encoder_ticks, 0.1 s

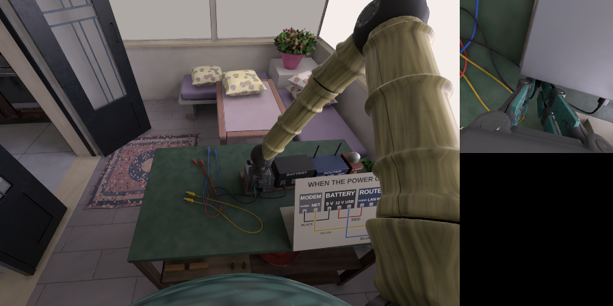R joints 117 23 15 113 98 24 -109, 633 -247 68, 1 0 -100, -5 -100 0, 16. Torso joints 760. Base. Head -12 45. Camera 130 -18 850, 69 -15 -71, -21 -98 0
3380,2307,2218,3335,3163,2319,803,16,760,0,0,2048,1911,2561

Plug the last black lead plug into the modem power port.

3381,2307,2218,3335,3163,2319,803,25,760,0,0,2048,1911,2561
